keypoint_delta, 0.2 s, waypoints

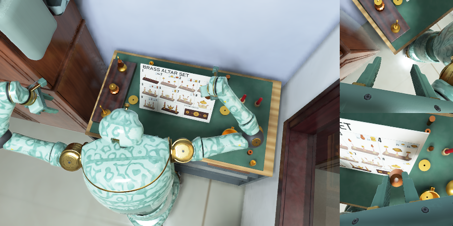R 164 1145 528, -5 95 31, 99 -1 17, 23. L -534 1034 425, 28 95 15, 45 1 -89, 58. Base. Camera 1444, -2 94 35, 100 2 0

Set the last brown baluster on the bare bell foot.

R446493500518501501475501495 L500500500499500500499500500 B500500500
